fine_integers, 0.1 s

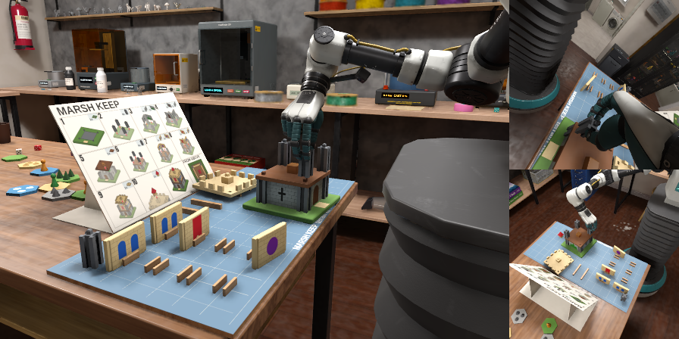R 387 -412 161, 1 0 -100, 9 100 0, 18, tips 15 30 124, 24 63 125, 6 63 125, -10 43 56, -22 42 51. Base. Camera 128 390 357, 42 -87 -27, -90 -44 0
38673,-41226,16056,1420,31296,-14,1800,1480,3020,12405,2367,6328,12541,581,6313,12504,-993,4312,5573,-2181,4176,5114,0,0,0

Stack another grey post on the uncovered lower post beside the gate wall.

38810,-41124,15990,1440,31299,-26,330,1648,5125,11716,2188,5210,12172,543,5274,12095,-1024,4251,5570,-2123,4132,5123,0,-5,2
